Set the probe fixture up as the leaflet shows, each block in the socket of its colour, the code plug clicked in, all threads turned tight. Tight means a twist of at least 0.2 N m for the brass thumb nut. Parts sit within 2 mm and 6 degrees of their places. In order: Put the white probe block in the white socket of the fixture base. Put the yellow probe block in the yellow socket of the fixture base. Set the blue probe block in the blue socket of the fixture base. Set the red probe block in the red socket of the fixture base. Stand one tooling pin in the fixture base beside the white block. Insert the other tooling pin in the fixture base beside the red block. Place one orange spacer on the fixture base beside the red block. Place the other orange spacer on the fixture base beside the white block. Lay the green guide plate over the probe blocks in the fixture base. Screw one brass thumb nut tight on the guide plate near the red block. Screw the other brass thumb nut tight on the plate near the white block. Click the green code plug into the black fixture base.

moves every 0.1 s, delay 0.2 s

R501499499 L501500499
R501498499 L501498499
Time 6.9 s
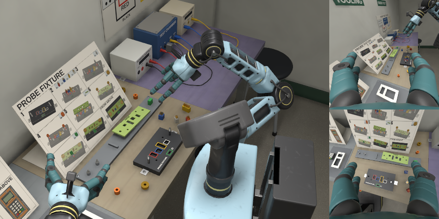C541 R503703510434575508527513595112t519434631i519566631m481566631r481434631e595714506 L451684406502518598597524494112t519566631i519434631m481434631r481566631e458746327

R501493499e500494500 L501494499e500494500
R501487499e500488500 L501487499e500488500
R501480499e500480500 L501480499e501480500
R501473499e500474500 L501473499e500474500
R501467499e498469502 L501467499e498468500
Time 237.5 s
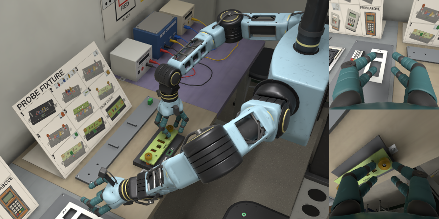C541 R510752507507599488587500549032t518476631i519524631m481524631r481476631e563681563 L451741427423558528534500594032t519524631i519476631m481476631r481524631e526646383

hold
R501500501500500500500t500504500i500496500m500495500r500504500
hold
R502501500t500504500i500496500m500495500r500504500
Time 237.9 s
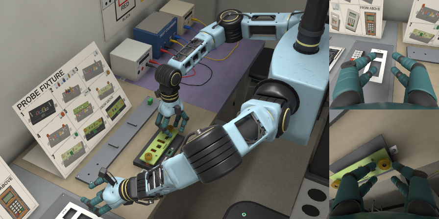C541 R511752507507599489584500555032t518476631i519524631m481524631r481476631e563681563 L451741427423558528534500594032t519524631i519476631m481476631r481524631e526646383

R502501500t500504500i500496500m500495500r500504500
Rt500504500i500501500m500495500r500504500
R501501500t500499500i500501500m500495500r500504500
Rm500495500r500504500
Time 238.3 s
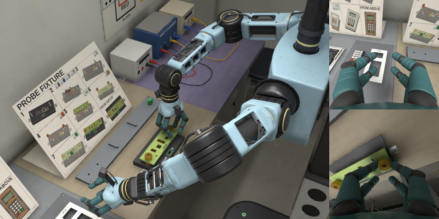C541 R511753507508599489584500555024t518481631i519521631m481517631r481482631e563681563 L451741427423558528534500594032t519524631i519476631m481476631r481524631e526646383

R502501501m500495500r500504500
Rm500495500r500504500
Rm500495500r500504500
Rm500495500r500504500
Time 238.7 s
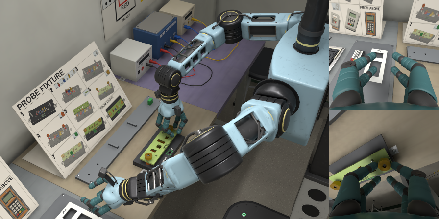C541 R511753507508599489584500555027t518479631i519522631m481512631r481485631e563681563 L451741427423558528534500594032t519524631i519476631m481476631r481524631e526646383

Rm500495500r500504500
Rm500495500r500501500
Rt500511497i500483495m500485493r500514494
Rt500521491i500468485m500472481r500528483
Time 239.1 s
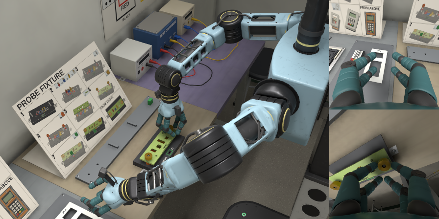C541 R511753507508599489584500555027t518479631i519522631m481507631r481490631e563681563 L451741427423558528534500594032t519524631i519476631m481476631r481524631e526646383

R501499500500504500500t500528486i500459475m500465470r500537472
R498499499500523500500r500535473
R494499499500545500500t500527486i500461475m500466471r500535473e502500504
R492499501500562501500t501526487e502496507
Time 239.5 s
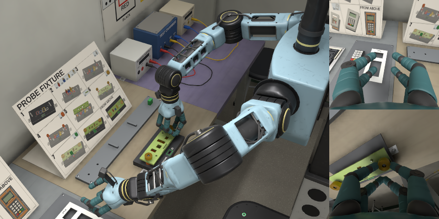C541 R511753507508599488585500552019t518483630i519518630m481502630r481493629e563681563 L451741427423558528534500594032t519524631i519476631m481476631r481524631e526646383

R491499502500570501500
R491499504500573500500
R492499506500574500500
R494499508500574500500e500498501
